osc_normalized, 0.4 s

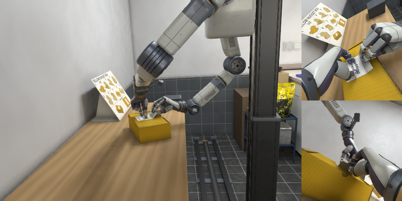R 401 -63 903, 79 45 -42, 37 20 91, 0, tips 14 39 124, 23 51 125, 6 52 125, -10 43 56, -22 42 51. L 452 -37 893, -8 -6 -100, -53 85 -1, 27, tips 16 -24 124, 23 -67 125, 6 -65 124, -10 -40 66, -22 -39 60. Base. Camera 109 1154 1275, 24 -94 -24, -97 -23 -7

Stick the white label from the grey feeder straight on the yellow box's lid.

[0.002, -0.003, 0.034, 0.000, 0.000, 0.000, 0.90, -0.005, -0.091, 0.023, 0.008, 0.068, 0.015, 0.001, 0.050, 0.015, 0.000, 0.000, 0.000, 0.000, 0.000, 0.000, 0.000, 0.000, 0.000, 0.000, 0.000, 0.000, 0.86, 0.008, -0.074, -0.019, -0.006, 0.049, -0.008, -0.004, 0.041, -0.019, 0.000, 0.000, -0.023, 0.006, -0.008, -0.023, 0.000, 0.000, 0.000]
